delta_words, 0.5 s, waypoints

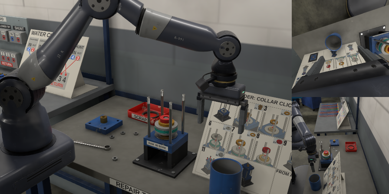R 202 435 903, 0 100 0, -83 -1 56, 110. Base. Camera 665, -1 36 93, 100 2 0

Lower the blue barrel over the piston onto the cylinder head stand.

R right 21 down 83 near 29 tipaway 0 B500500500
